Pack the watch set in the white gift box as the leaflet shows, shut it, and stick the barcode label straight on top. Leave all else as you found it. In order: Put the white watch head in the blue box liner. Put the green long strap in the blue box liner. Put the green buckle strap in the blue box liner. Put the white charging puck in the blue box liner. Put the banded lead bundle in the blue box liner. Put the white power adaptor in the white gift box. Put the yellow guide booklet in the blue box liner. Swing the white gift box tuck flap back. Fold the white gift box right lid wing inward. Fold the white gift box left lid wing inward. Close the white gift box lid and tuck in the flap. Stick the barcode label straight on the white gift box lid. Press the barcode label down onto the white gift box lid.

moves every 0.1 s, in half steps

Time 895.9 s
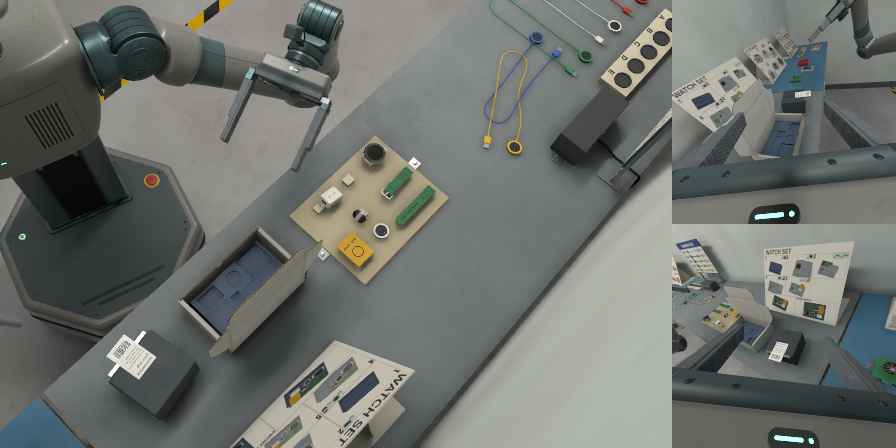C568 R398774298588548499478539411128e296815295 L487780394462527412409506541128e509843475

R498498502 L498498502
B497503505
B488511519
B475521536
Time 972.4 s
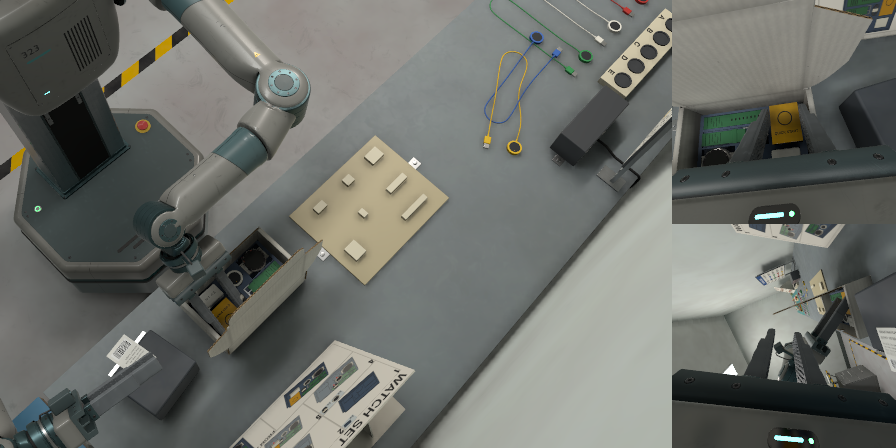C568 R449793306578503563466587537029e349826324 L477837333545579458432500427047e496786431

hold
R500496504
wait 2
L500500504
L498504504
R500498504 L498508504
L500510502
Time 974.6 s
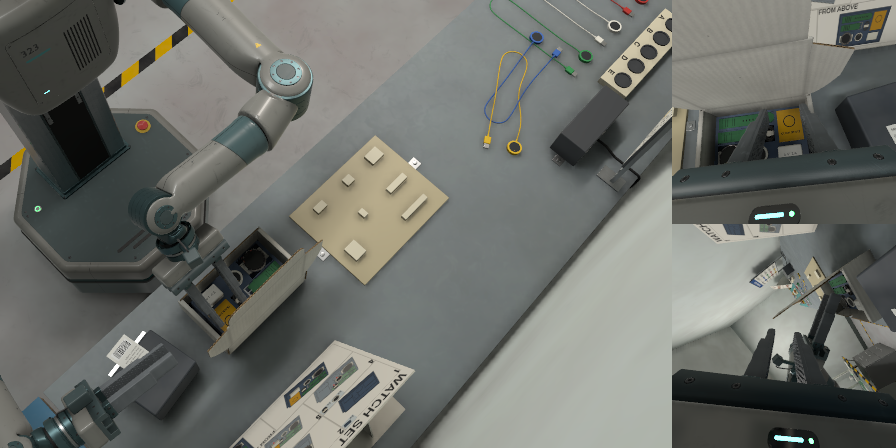C568 R455793309575504566451570552029e353824324 L477826336545579458432500427050e497780431

R536494521535496531500 L534444571
R536492521535494531500 L546466590504500502500
R536494521535494531500 L551482601504500502500
R536492521537494531500 L553490603
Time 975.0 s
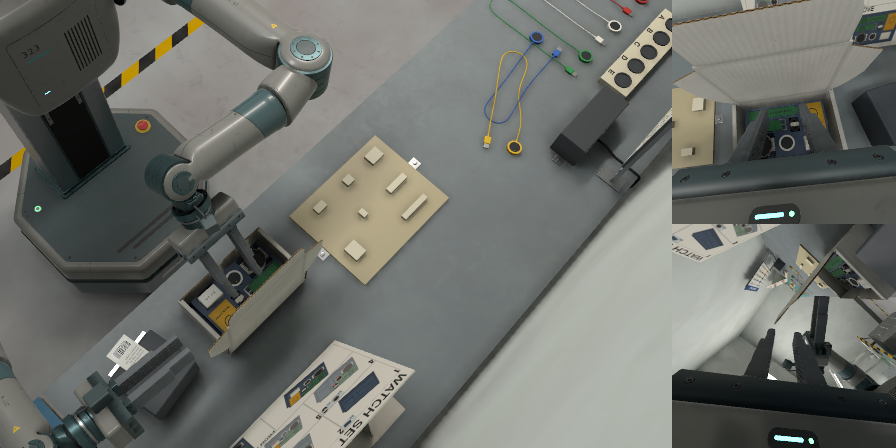C568 R461792312572503569438548562029e358821323 L484820349544580459432500427050e506776441

R536492521537496533500 L553496603504498502500
R536492519535496533500 L553500603504498502500
R536492519535496531500 L553502601504498504500
R534494519534496529500 L547512588
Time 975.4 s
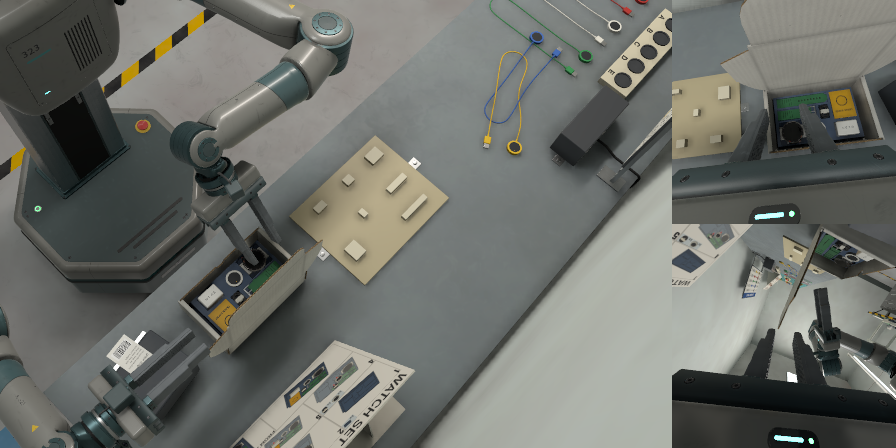C568 R467791314570502571430523568029e363819323 L492820365543581460432500427050e515777456

R532494519532496527500 L534528565504500502500
R527494516526496524500 L518536542
R519496512521498518500 L508534521
R511496509513498511500 L503524510
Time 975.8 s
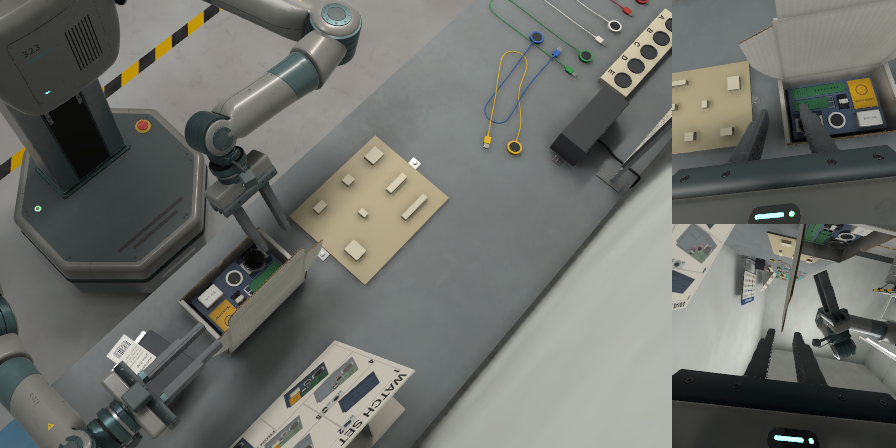C568 R472791316568500573427503568029e367817324 L496825372542582461432500427050e520780464

R505496506507500507500 L500514504
hold
R502496504 L500502502
L500500502
hold
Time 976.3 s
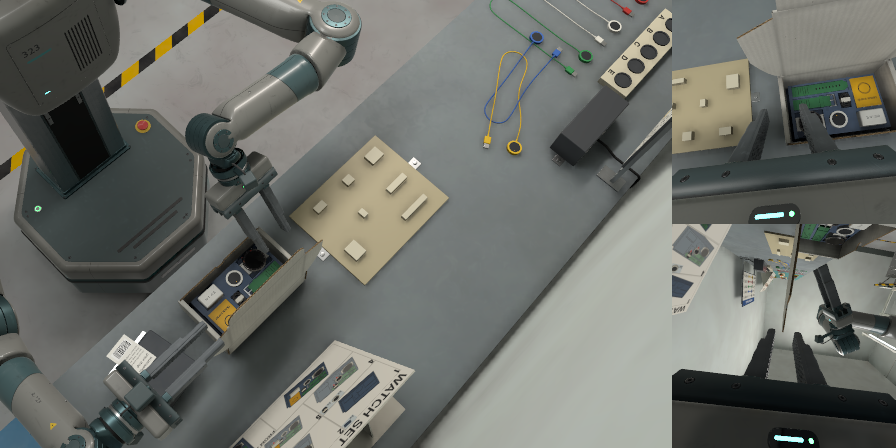C568 R472790317568500573427500568029e368817324 L496827372542582461432500427050e520781464

hold
hold
R506498519 L500508504500500500480
R515500535498500498500 L500518504e503510506
R528500547e517522514 L499530506498500500500e501516506
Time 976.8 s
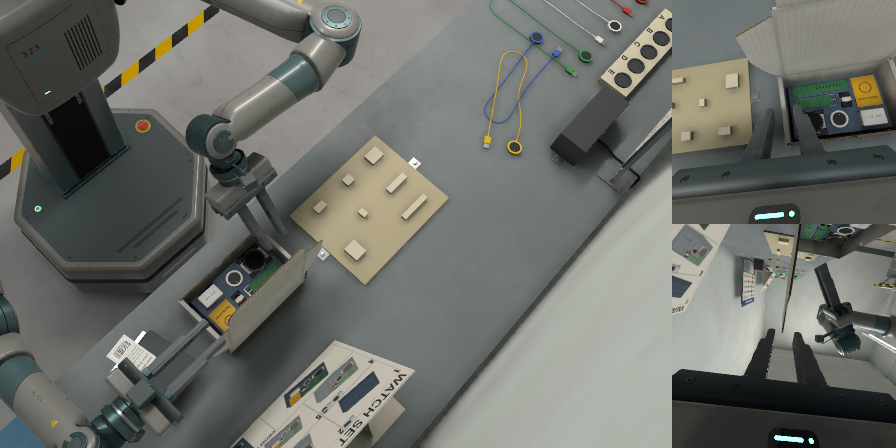C568 R473791318568500573427500568029e367818324 L496828372542582461432501427030e520782464

R534498551496500498500 L500532504
R538498549498500498500 L500534504
R536498545 L500530502
R531498537 L500526502
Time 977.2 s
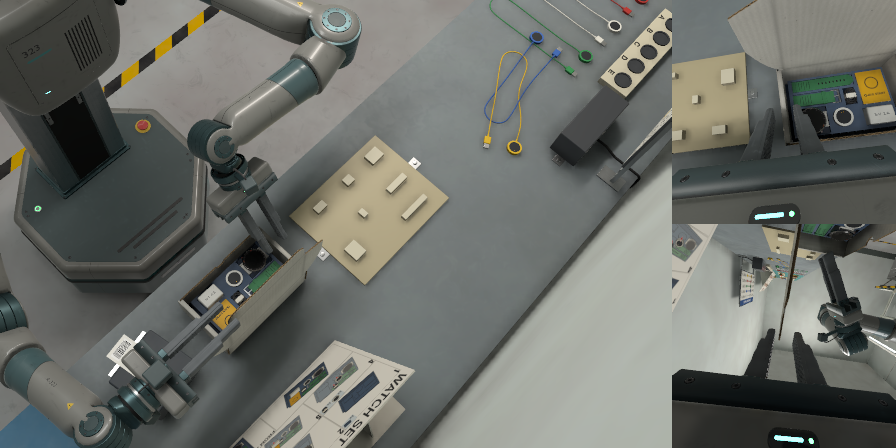C568 R479791326568500573427502568029e370821326 L496833372542582461432500427030e520785465

R522498528 L500520502
R513496517 L500512502
R507496513 L500508504
hold
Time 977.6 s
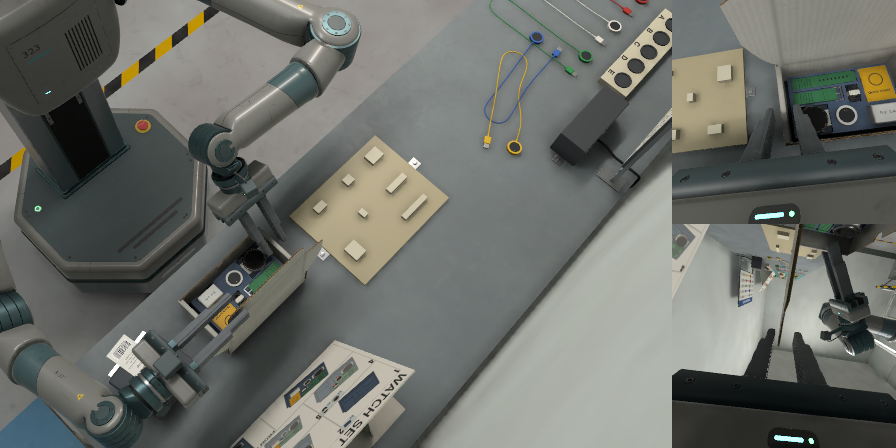C568 R482791329568500573427502568029e372822327 L496836372542582461432500427030e520787465

hold
L498498502
R500498502
hold
L500498502
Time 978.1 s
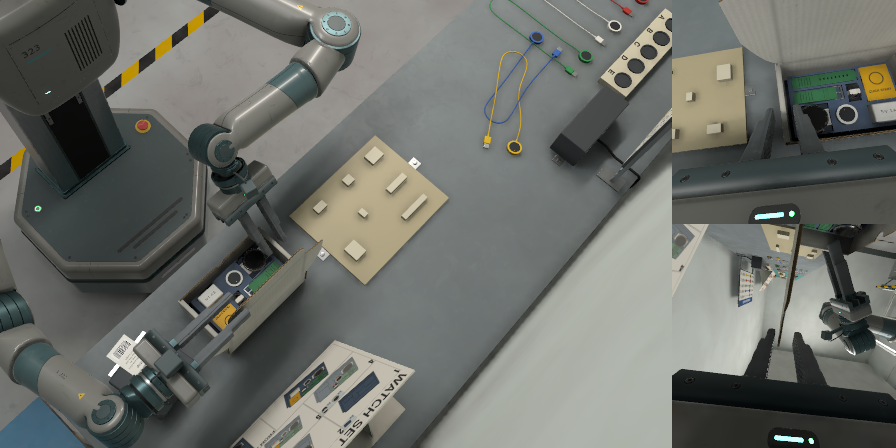C568 R482791330568500573427502568029e372822327 L496837373542582461432500427030e520787465

R500498504500500500470 L500498502500500500470
hold
hold
hold
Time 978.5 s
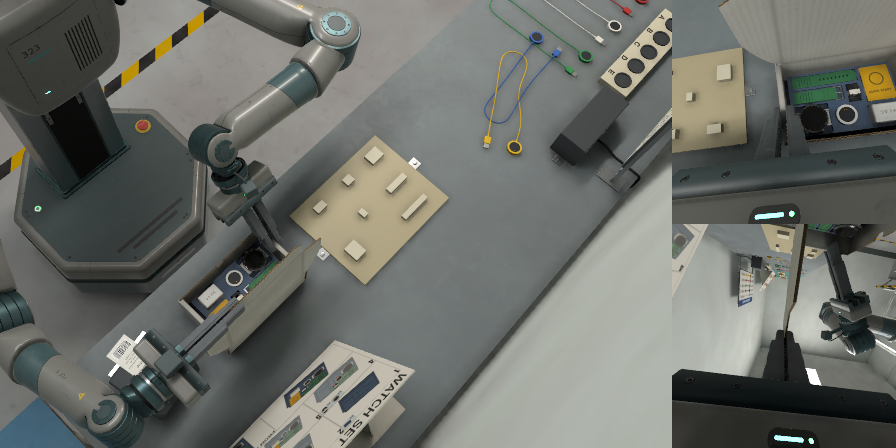C568 R482791330568500573427502568002e372822327 L496837373542582461432500427009e520787465

R498498504494500495500
R495498506489500489500
R491498509480500480500
R489500511472500471500
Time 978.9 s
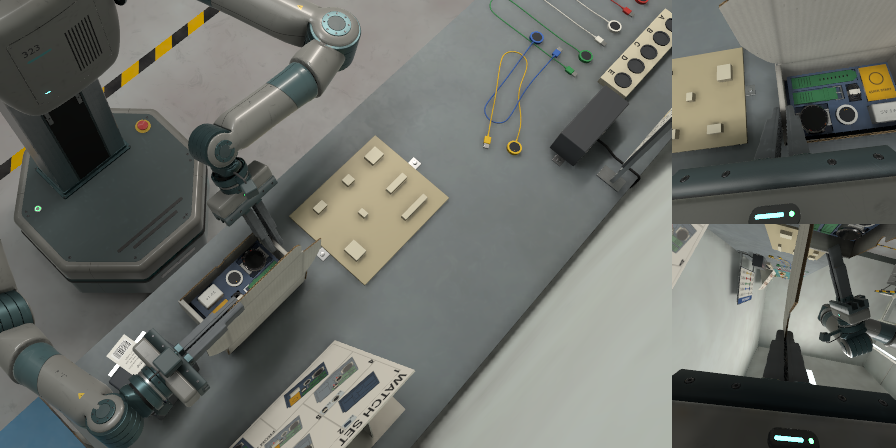C568 R482791330568500573427509568002e372822327 L496837373542582461432500427009e520787465

R487502513467500465500
R485502515463500463500
R485504515463500463500
R485506515463500463500
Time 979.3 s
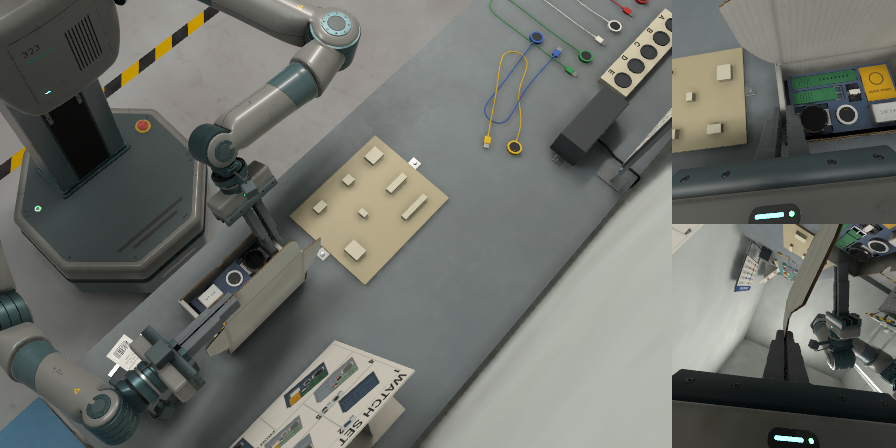C568 R480791332568500573431535564002e370825328 L496837372542582461432500427009e520787465

R487508515463500463500e503522512
R487510513461500460500
R489510513461500460500
R489512513461500460500
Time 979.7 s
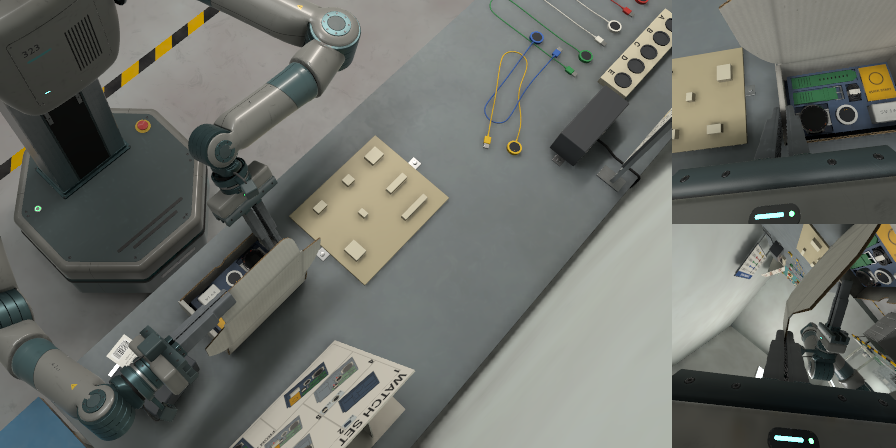C568 R478793334568500573442560554002e369829330 L496837372542582461432500427009e520787465

R489514511463500461500
R489514511463500463500
R489516511463500463500
R491516509463500463500
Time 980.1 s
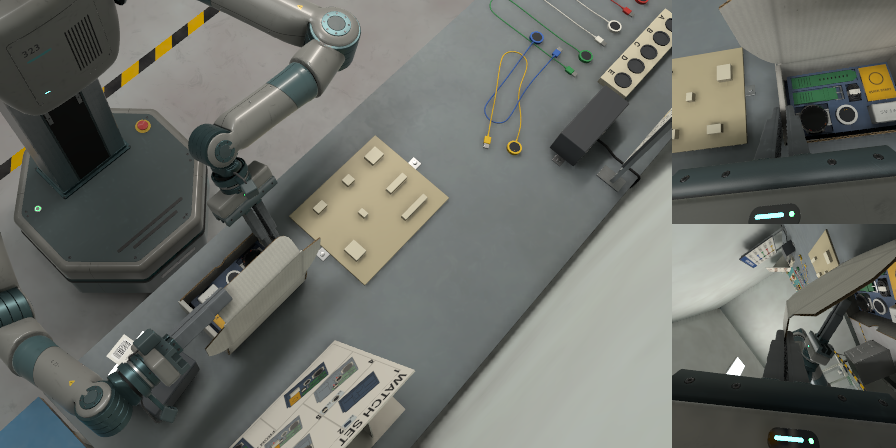C568 R476795335568500573457581540002e369833332 L496837372542582461432500427009e520787465

R493518507463500463500
R493518507463500463500
R495518506463500463500e511518515
R495520506463500463500
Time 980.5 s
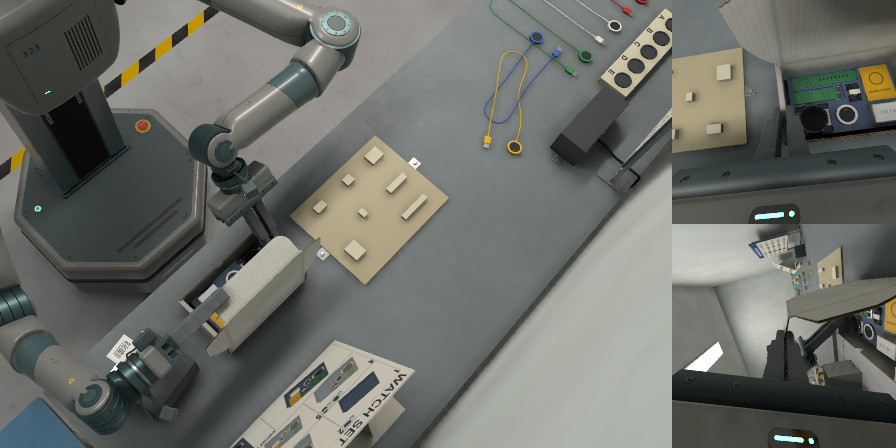C568 R475798336568500573476594522002e369836334 L496837372542582461432500427009e520787465

R496520504463500463500
R498520504463500463500
R498520502463500463500
R500520502463500463500
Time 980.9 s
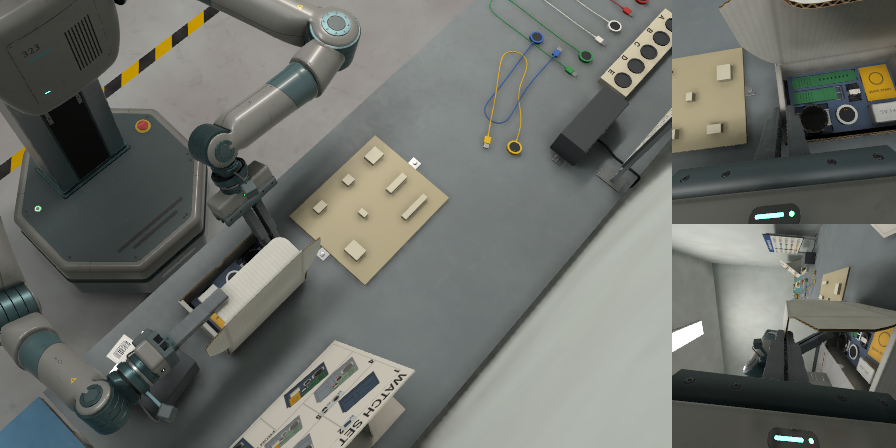C568 R474801337568500573497600503002e370839336 L496837372542582461432500427009e520787465

R500520500463500463500
R502520500463500463500
R502520498463500463500
R504520498463500463500
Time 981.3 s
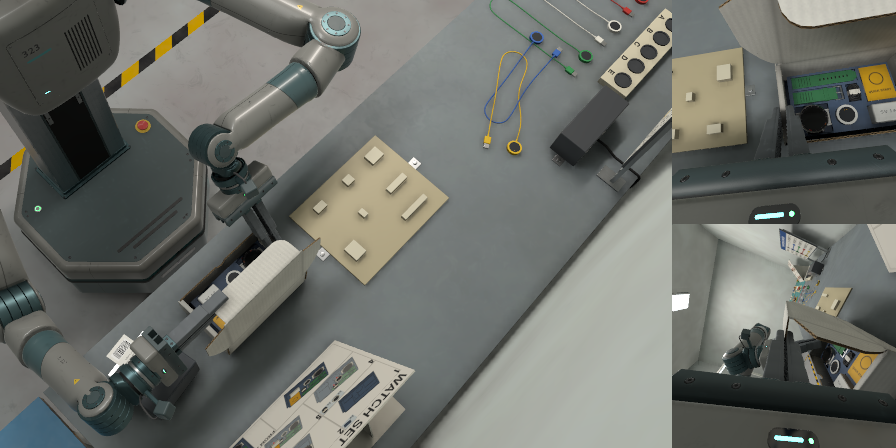C568 R475804337568500573516598485002e371840338 L496837372542582461432500427009e520787465

R504520496463500463500
R506520497465500463500e519506514
R506518495465500463500e521504512
R508518495465500465500e521502510
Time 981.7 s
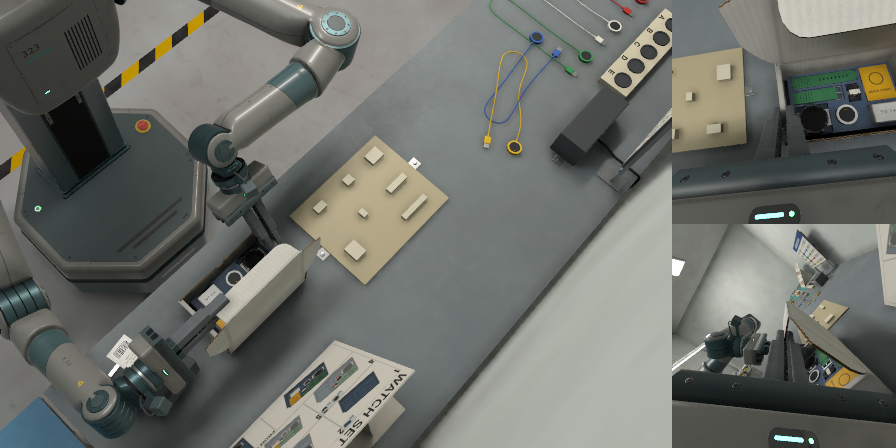C568 R476807336568500574539585465002e373841339 L496837373542582461432500427009e520787465

R509518493463502463500e517500508
R509518493463502463500e518498506
R511516491465502465500e518496506
R511514491467502467500
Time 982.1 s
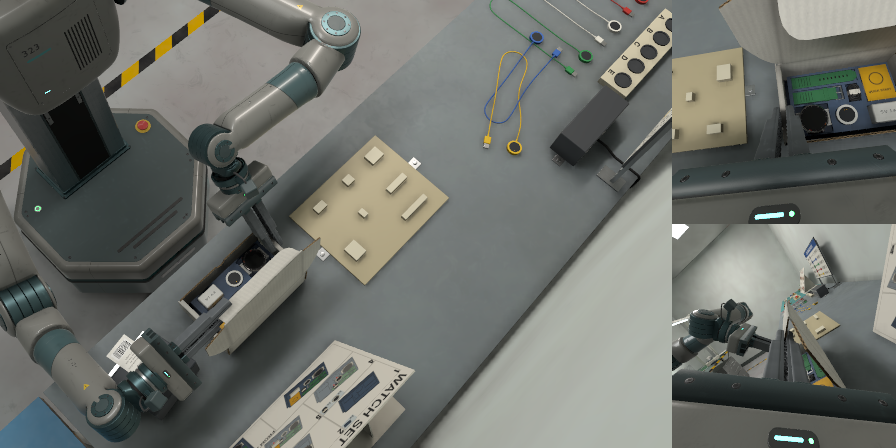C568 R477809334568500574555566449002e375841341 L496837372542582461432500427009e520787465

R509512493472502471500
R506510495478500478500
R504508496485500487500
hold
